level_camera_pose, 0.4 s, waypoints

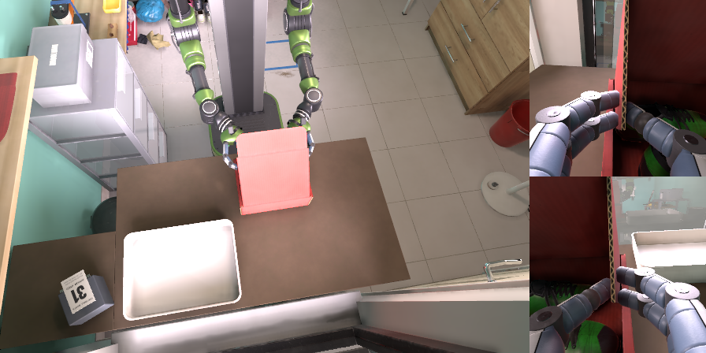R -65 1030 462, 18 15 -97, -98 -3 -19, 0, tips 0 -10 144, 12 6 145, -12 6 143. L 178 1028 500, 13 15 -98, -99 3 -12, 0, tips 0 10 144, 12 -5 144, -12 -5 145. Base. Camera 1171, 3 93 38, 100 -3 0
R484758366518515403402497481000t500500500i500500500m500500500 L545757375513515402401503488000t500500500i500500500m500500500 B500500500

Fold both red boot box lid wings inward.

R484758365518515403402496481016t500491500i500513500m500510501 L544758375512516402401504488000t500479488i500522488m500508496
